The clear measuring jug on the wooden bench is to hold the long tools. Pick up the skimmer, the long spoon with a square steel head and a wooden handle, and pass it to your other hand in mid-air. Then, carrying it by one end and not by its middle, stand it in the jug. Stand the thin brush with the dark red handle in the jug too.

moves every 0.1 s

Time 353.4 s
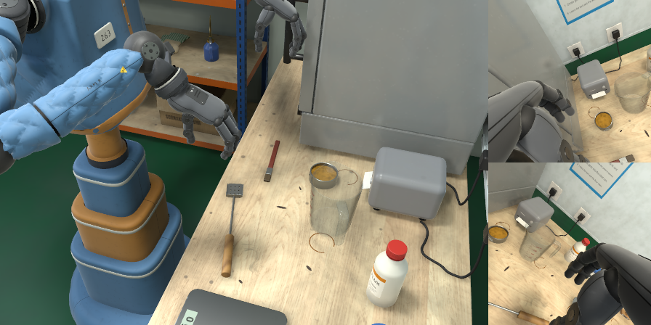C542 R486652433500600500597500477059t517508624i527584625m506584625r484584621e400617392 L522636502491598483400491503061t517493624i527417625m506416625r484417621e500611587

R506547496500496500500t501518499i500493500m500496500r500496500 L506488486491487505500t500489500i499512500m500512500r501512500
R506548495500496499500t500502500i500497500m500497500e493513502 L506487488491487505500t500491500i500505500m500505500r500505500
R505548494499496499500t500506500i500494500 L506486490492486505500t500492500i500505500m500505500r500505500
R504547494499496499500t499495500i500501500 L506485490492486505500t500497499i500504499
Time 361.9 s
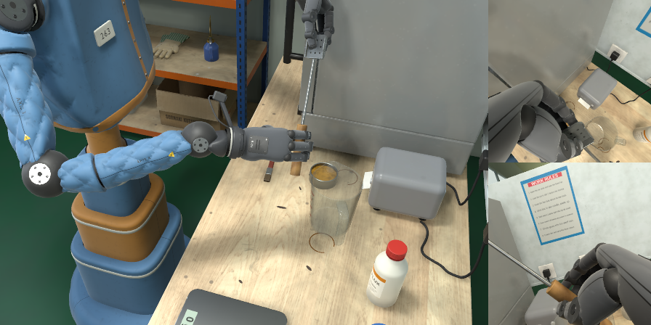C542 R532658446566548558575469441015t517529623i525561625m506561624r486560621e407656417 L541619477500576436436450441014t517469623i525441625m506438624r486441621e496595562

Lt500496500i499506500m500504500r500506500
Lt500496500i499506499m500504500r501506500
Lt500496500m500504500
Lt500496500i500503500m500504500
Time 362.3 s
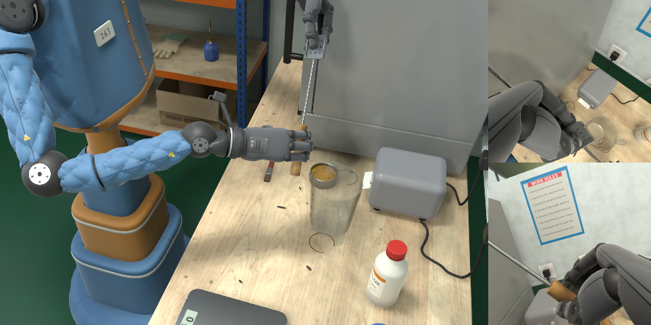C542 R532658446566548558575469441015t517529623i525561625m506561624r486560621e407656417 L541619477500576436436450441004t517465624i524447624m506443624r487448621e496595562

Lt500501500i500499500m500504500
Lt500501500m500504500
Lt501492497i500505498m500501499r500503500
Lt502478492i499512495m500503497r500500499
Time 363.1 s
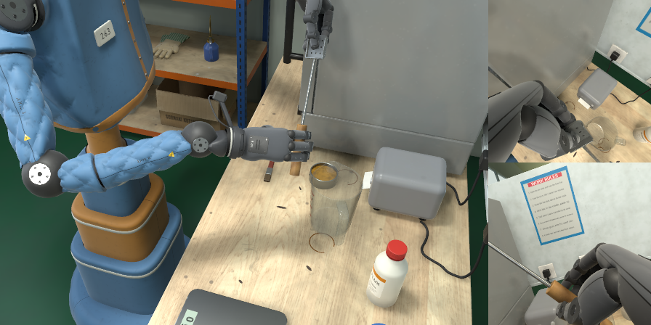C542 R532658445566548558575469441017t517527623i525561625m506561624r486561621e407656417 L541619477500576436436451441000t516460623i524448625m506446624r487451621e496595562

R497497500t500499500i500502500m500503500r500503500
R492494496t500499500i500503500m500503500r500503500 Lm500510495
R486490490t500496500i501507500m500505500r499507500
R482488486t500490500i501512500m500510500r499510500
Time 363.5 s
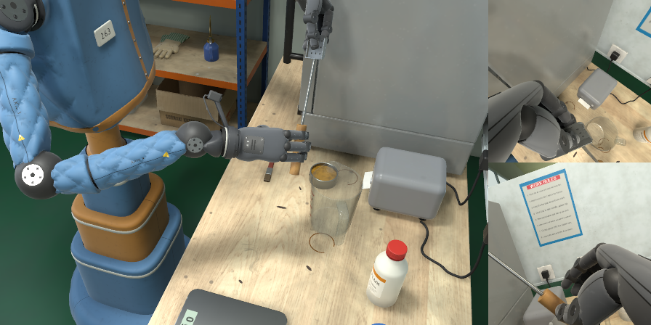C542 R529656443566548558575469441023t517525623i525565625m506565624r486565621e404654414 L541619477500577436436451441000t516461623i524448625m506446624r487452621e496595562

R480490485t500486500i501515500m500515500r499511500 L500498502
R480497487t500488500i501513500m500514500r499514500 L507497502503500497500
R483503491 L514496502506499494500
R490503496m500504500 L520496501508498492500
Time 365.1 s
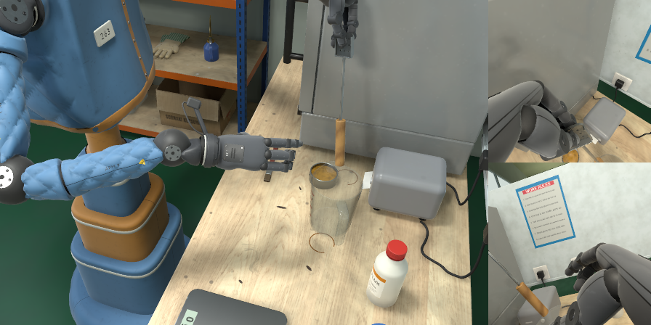C542 R520655436566548558575469441061t516501625i528593626m506564613r486565615e395650408 L556618478516586452431475432000t516461623i524449624m506446624r487452621e490586550

Rm500480463r501475453
Rt500493498
Ri500502499
Rm500499496r500500496
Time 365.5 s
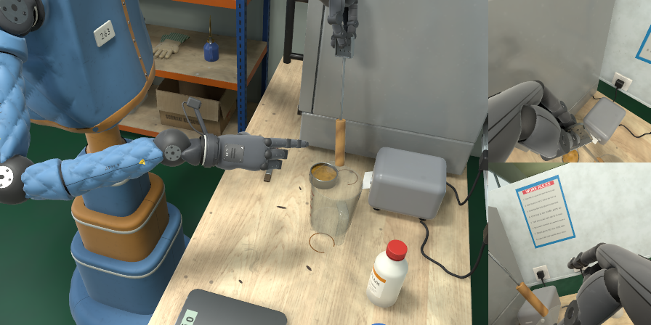C542 R520655436566548558575469441070t517488622i529604624m506544577r487540568e395650408 L556618478516586452431475432000t516461623i524449624m506446624r487452621e490586550

R499500503500500501500t500502501i500498501m500500498 L498499501499500500500
R499509513497500505500t500508502i500494501r500500499 L496504494498501501500
R499519525493499509500t500511501i499490500 L494512488497501501500
R499526533491498511500t500511501i499489499 L495526491
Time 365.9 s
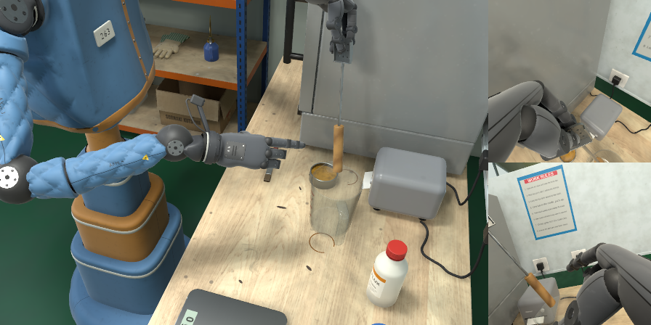C542 R520661441561556556577472443059t517494624i528596626m506544575r487540567e397652410 L554621474515585450431473433000t516461623i524449624m506446624r487452621e489587548

R499529537489498513500t500510497i499491495 L498538497
R500532539489498514500t500511492i499490489 L499544501
R500533539489498514500t500513485i499488485 L498545501
R499535538489498515500t500511486i499489488e525506519 L498542501
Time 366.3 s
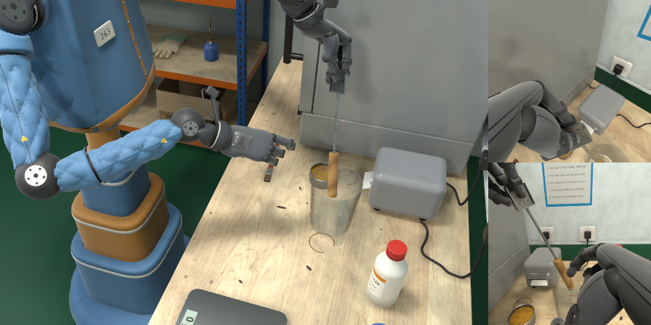C542 R520676457546575547584480449036t517510616i527581615m506544575r487540567e405657418 L554640473515585450431473433000t516461623i524449624m506446624r487452621e490598549

R499536536489498514500t500510491i499491494e526505521 L498537500
R499538534489498513500t500503497i500497499 L498531500
R499541532490498513500t500504499i500497500 L498526501
R500541530490498513500t500503499i500497499r500500499 L498518502
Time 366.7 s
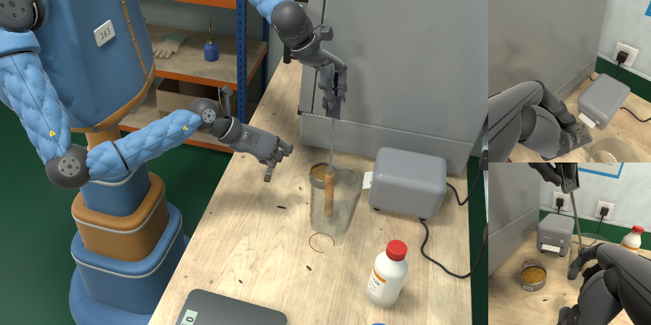C542 R519695472527590535589491454024t517518608i526573609m506544575r487540567e415660428 L554656472515585450431473433000t516461623i524449624m506446624r487452621e489606548

R501542528491498512500t500501500i500499500r500500499 L499512502
R500540525492498510500t500501500i500498499 L499505502
R500537521492499509500i500501500r500500501e519501526
R500531517494499508500r500500501e518498523 Le499497498
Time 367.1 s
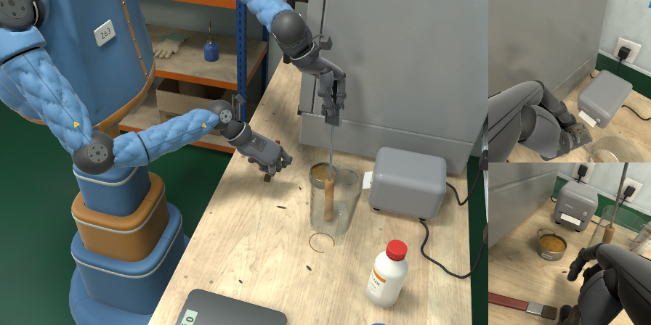C542 R519714482510597523590501457021t518520607i526571608m506544575r487540566e424662441 L554660472515585450431473433000t516461623i524449624m506446624r487452621e489608547

R500524513495499506500i500501501
R499512507
hold
R498499500
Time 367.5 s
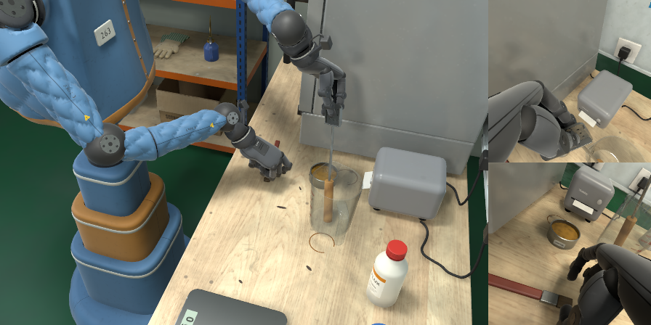C542 R519721486505598519591504458021t518520607i526572609m506544575r487540567e427662446 L554659472515585450431473433000t516461623i524449624m506446624r487452621e489608547

hold
hold
Li498522488m500509495
hold
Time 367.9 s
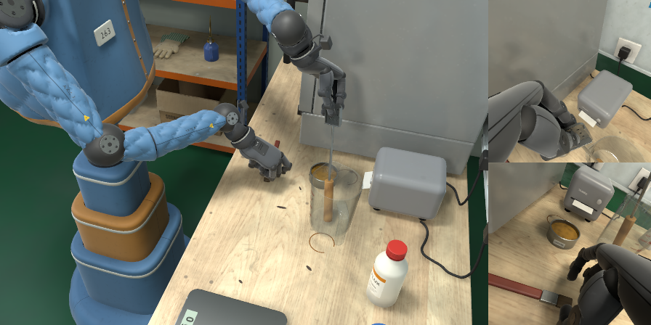C542 R519721486505598519591504458021t518520607i526572609m506544575r487540567e427662446 L554659472515585450431473433000t516461623i524449624m506446624r487452621e489608547

R499499499 L498498501
hold
hold
hold
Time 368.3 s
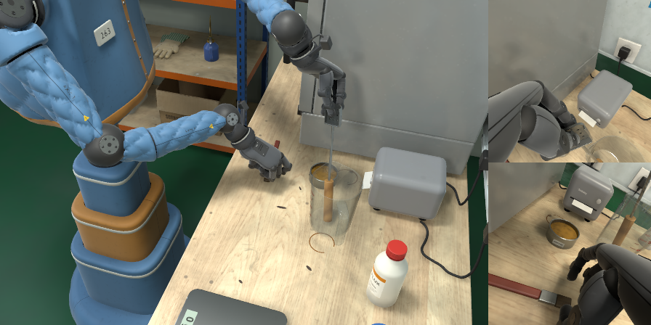C542 R519721485505598519591504458021t518520607i526572609m506544575r487540567e427662446 L554659472515585450431473433000t516461623i524449624m506446624r487452621e489607547

Lt504483494i499511495m500505498
L498497501t500501500i500501500m500501500
L498496502i500499500m500499500r500499500
L498494503t500501500i500498500m500498500r500498500
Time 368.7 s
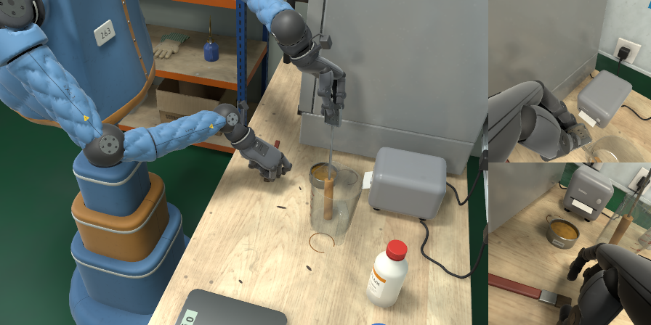C542 R519721485505598519591504458021t518520607i526572609m506544575r487540567e427662446 L554659472515585450431473433001t516464623i524447625m506446624r487452621e489607547

L498485506t500501500m500497500r500497500
L497474509t500502500i500498500m500497500r500496500
L497464513t501508499i501489499m500491500r499489500
L497459515t501513500i502484500m500486501r499485500
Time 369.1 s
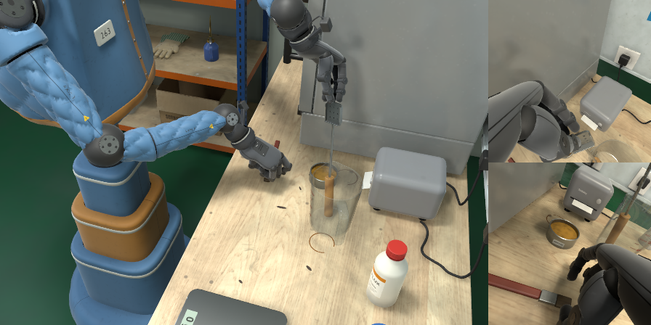C542 R519721485505598519591504458021t518520607i526572609m506544575r487540567e427662446 L553649476515585449431473433008t516466623i524444625m506441624r487446621e493603553

L497457514t501517500i502481500m500483501r498483500e506477515
L496459513t500514501i501485501m500486501r498482500
L497464511t500508500i501491500m500492500r499489500
L497472508r499492500
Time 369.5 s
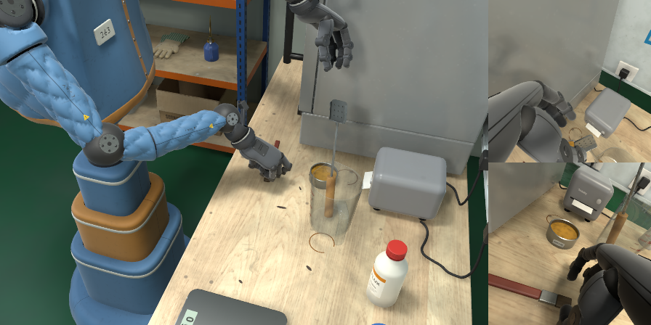C542 R519721485505598519591504458021t518520607i526572609m506544575r487540567e427662446 L553631481515585449431473433043t517483624i526424625m506423625r485425621e495594559

L498484505
hold
hold
hold
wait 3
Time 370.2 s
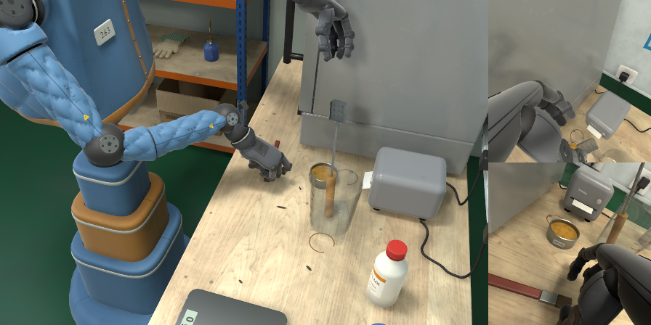C542 R519721485505598519591504458021t518520607i526572609m506544575r487540567e427662446 L552628482515585450431473433045t517484623i526422625m506422625r485422621e495592560

L498499500
hold
hold
hold
R499509501498500501500t500505500i500495500e504506504
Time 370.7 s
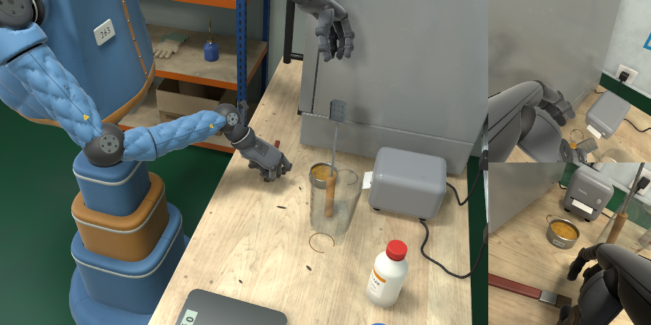C542 R519721485505598519591504458021t518520607i526572609m506544575r487540567e427662446 L552628482515585450431473433045t517484623i526422625m506422625r485422621e495592560

R499518502496500502500
R499516502i500495500
R500508501i500495500
Rt500501500i500495500
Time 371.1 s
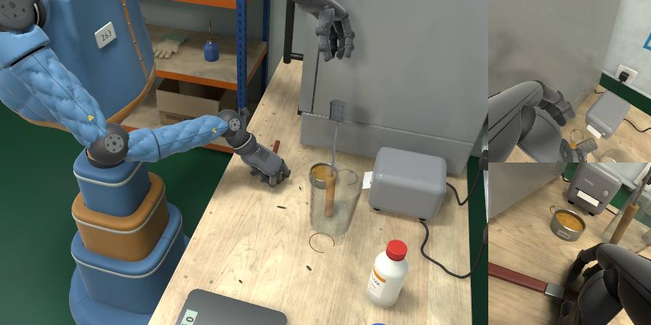C542 R519728486503599515591504458013t518525607i526566609m506544575r487540567e428664449 L552628482515585449431473433045t517484623i526422625m506422625r485422621e495593560

Rt500502500i500495500
Rt500503500i500495500
Rt500504500i500495500
Rt500504500i500495500
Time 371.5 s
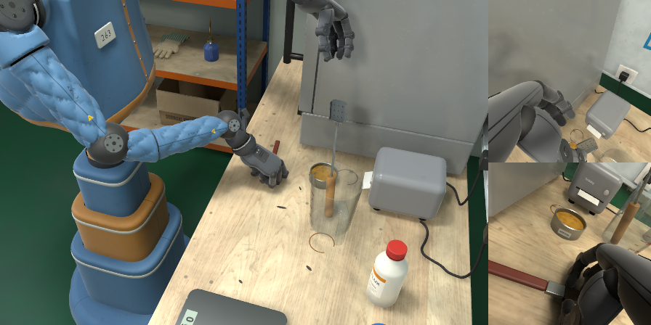C542 R519728486503599516591504458008t518528608i525560609m506544575r487540567e428664449 L552628482515585450431473433045t517484623i526422625m506422625r485422621e495593560

Rt500499500i500499500
Rt500503498i500496497m500500499r500500499
Rt501508497i500492495m500500497r500500497
R499499501t501511496i499490494
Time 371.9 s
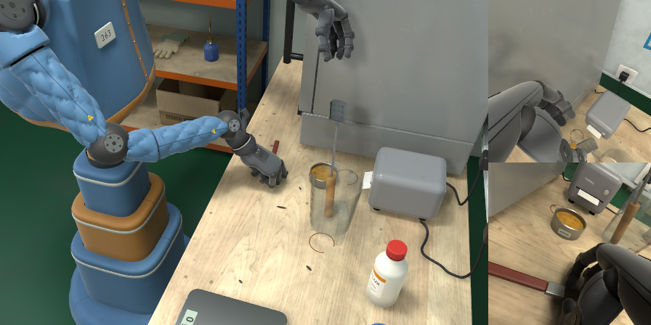C542 R519728485503599515591504458006t517529607i525558609m506544574r487540566e428664449 L552628482515585450431473433045t517484623i526422625m506422625r485422621e495593560

Rm500500497r500500497
Rt501511496i499489494m500500497r500500497
Rt502511496m500500497r500500497
Ri499488494m500500497r500500497
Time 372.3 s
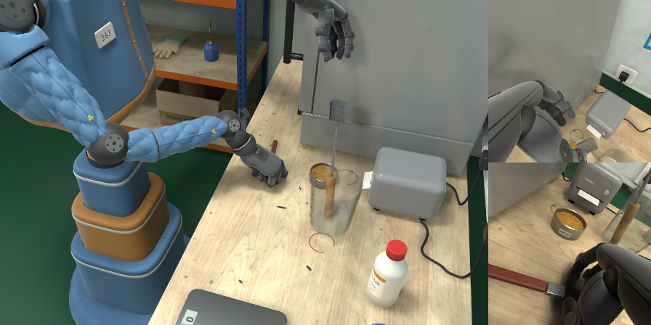C542 R519728486503599515591504458005t517530607i525558609m506544570r487540562e428664450 L552628482515585450431473433045t517484623i526422625m506422625r485422621e495593560

R499496500m500500497r500500497
R498491500500499499500
R499483500m500500497r500501497
R499476500499500500500
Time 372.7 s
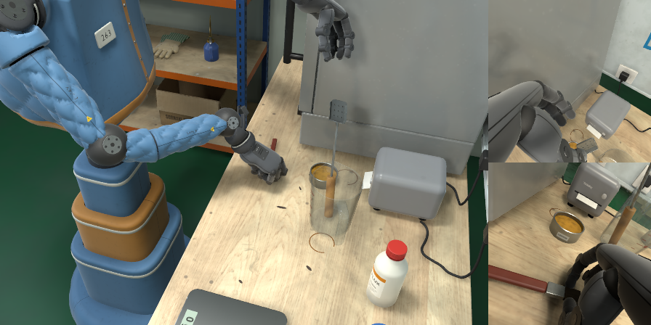C542 R519725485504599515591503459005t517530607i525558609m506544566r487541559e427664448 L552628482515585450431473433045t517484623i526422625m506422625r485422621e495593560

R500468497495498499500
R500462493491496499500m500501498r500501499
R500457491487495499500e512486487
R500453490484495498500e514483487
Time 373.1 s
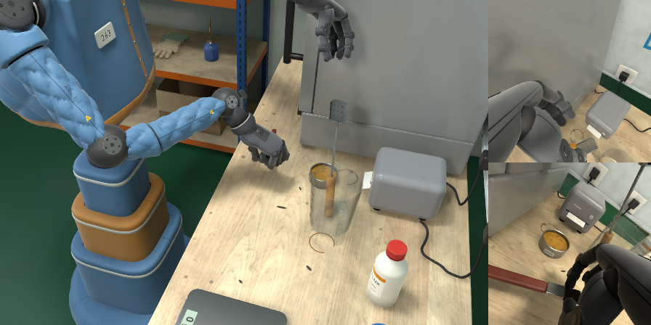C542 R519708482505600503593496463005t517530607i525558609m506545564r487542557e430660443 L552628482515585450431473433045t517484623i526422625m506422625r485422621e495593560

R500453488484494498500
R501453488484494499500
R501454487483494499500
R502455488483494498500
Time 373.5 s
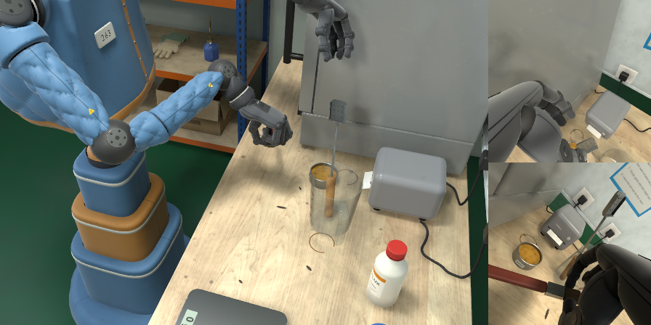C542 R520688476509597478596486474005t517530607i525558609m506545564r487542557e435653438 L552628482515585450431473433045t517484623i526422625m506422625r485422621e495593560

R504458487484494498500e515478490
R506460484484494499500
R509463482483494499500
R512465482484494498500
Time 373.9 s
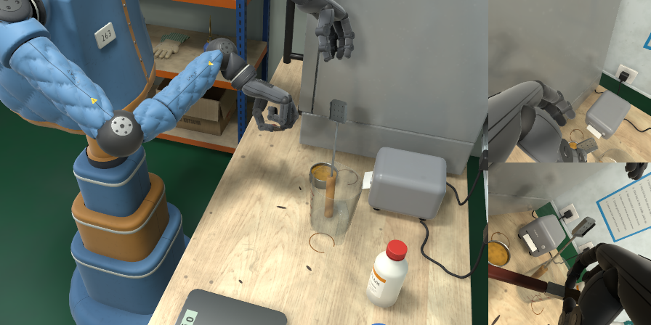C542 R524670468514588455597478488005t517530607i525558609m506545564r487542557e441643433 L552628482515585450431473433045t517484623i526422625m506422625r485422621e495593560

R514468480484494498500
R517471478484494498500
R520475476484494498500
R523478474484494498500e506479492
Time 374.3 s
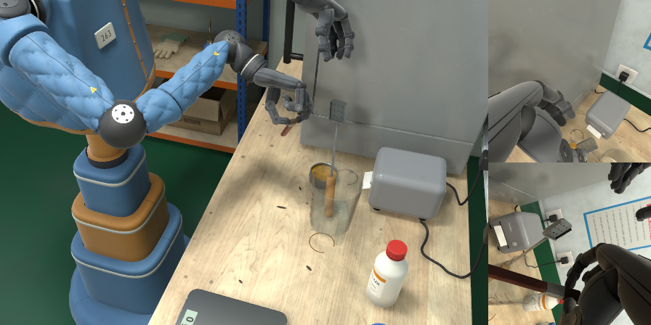C542 R532657457522574437597475503005t517530607i525558609m506545564r487542557e444635429 L552628482515585450431473433045t517484623i526422625m506422625r485422621e495593560

R526480472484494498500e505480492
R527482472484494498500e504483494
R525485474485494498500
R523486476487494498500
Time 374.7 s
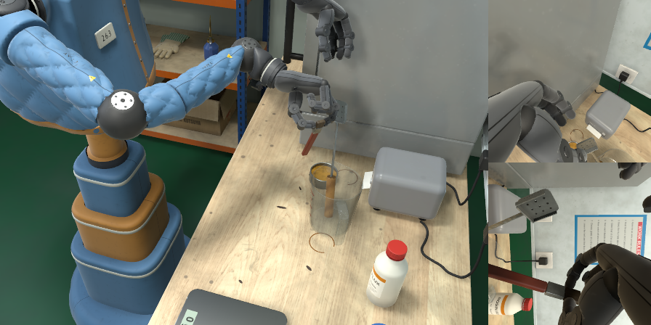C542 R544649444530556423595475518005t517530607i525558609m506545564r487542557e446627427 L552628482515585450431473433045t517484623i526422625m506422625r485422621e495593560

R520489480489495498500
R515491484491496498500
R507495492
R501497498
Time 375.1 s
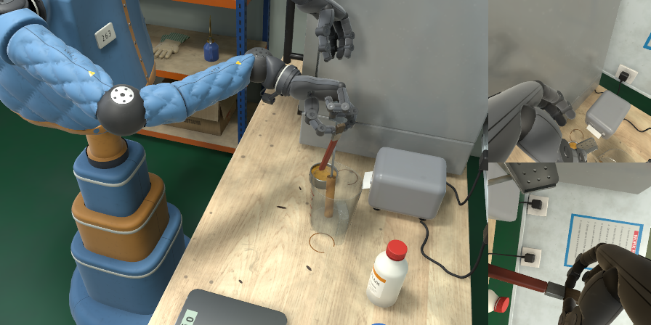C542 R552646436535545418593476527005t517530607i525558609m506545564r487542557e447624426 L552628482515585450431473433045t517484623i526422625m506422625r485422621e495593560

hold
hold
hold
R497501502497500496500
R495507504495499491500
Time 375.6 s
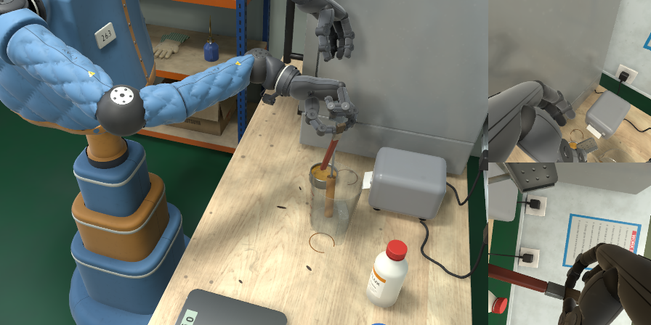C542 R551646436536543417593474527005t517530607i525558609m506545564r487542557e446625426 L552628482515585450431473433045t517484623i526422625m506422625r485422621e495593560

R495523504495499491500
R495538502496499494500e496520508
R495546500e497520511
R496548499499500499500e497521514
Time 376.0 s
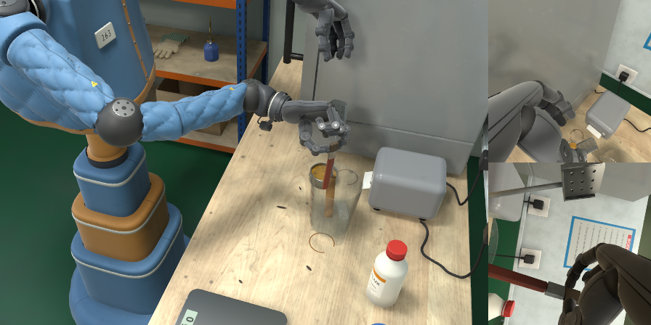C542 R550661437541535416590467530005t517530607i525558609m506545564r487542557e444634428 L552628482515585450431473433045t517484623i526422625m506422625r485422621e495593560

R496546499e499520516
R497541500e499517516
R497534500e500514515
R497528500e501511514
